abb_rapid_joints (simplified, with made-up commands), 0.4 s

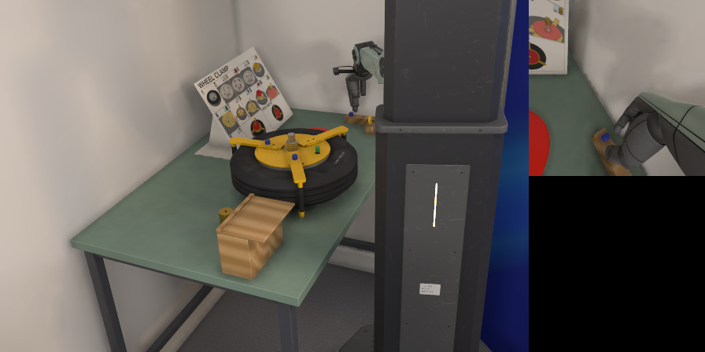R joints -19 30 56 -5 -49 8, 735 235 813, 0 0 -100, 97 23 0, 14, tips 20 33 149, 21 79 150, 8 53 89, -13 48 79. Torso joints 723. Base. Camera -1329 93 1647, 86 21 -47, 19 -98 -8
MoveAbsJ [-19.3,29.6,56.5,-5.0,-49.3,8.1], v10, fine, tool0;
g_MoveTo 14.1;
Set_thumb [19.6,32.7,148.9];
Set_index [20.7,79.3,150.2];
Set_middle [8.3,52.6,88.9];
Set_ring [-13.3,48.4,79.4];
Set_torso [723.3];
Set_base [0.0,0.0,0.0];

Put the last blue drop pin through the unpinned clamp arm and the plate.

MoveAbsJ [-20.0,33.0,47.8,-6.0,-44.1,9.8], v100, fine, tool0;
g_MoveTo 13.8;
Set_thumb [19.7,32.7,148.9];
Set_index [20.2,79.1,149.6];
Set_middle [8.3,52.6,89.1];
Set_ring [-13.4,48.0,79.4];
Set_base [0.1,0.0,0.0];
